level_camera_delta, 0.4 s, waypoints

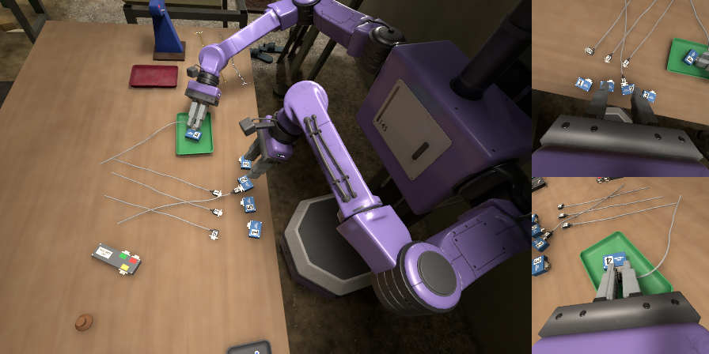R -150 671 600, -24 58 -78, -96 0 30, 14. L 28 550 375, -41 91 -7, -17 0 99, 41. Camera 705, 9 84 53, 99 -11 0

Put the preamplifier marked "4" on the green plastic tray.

R500509500501500500486 L500500499
